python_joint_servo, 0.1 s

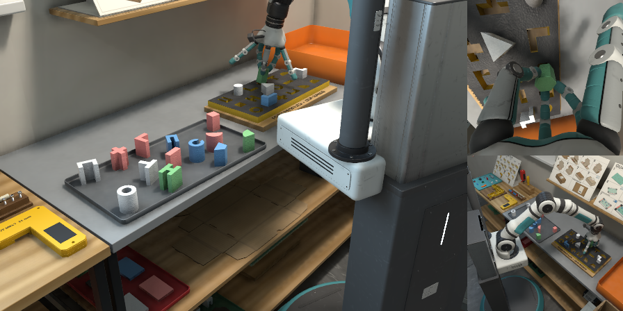R joints 10 38 88 13 49 20, 682 -69 871, 12 15 -98, 78 -63 0, 32, tips 0 -24 146, 109 -35 133, 14 20 147, -14 19 147, -106 -34 135. Torso joints 604. Base. Camera -677 764 1410, 78 -41 -48, -47 -88 -2
arm.servo_j([0.181, 0.665, 1.535, 0.234, 0.857, 0.353])
arm.gripper.move(0.032)
arm.move_thumb(0.000, -0.024, 0.146)
arm.move_index(0.109, -0.035, 0.133)
arm.move_middle(0.014, 0.020, 0.147)
arm.move_ring(-0.014, 0.019, 0.147)
arm.move_little(-0.106, -0.034, 0.135)
torso.move(0.604)
base.move(0.000, 0.000, 0.000)

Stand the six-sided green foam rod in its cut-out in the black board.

arm.servo_j([0.186, 0.666, 1.546, 0.235, 0.844, 0.345])
arm.gripper.move(0.028)
arm.move_thumb(0.000, -0.023, 0.146)
arm.move_middle(0.012, 0.019, 0.146)
arm.move_ring(-0.012, 0.017, 0.146)
arm.move_little(-0.109, -0.036, 0.132)
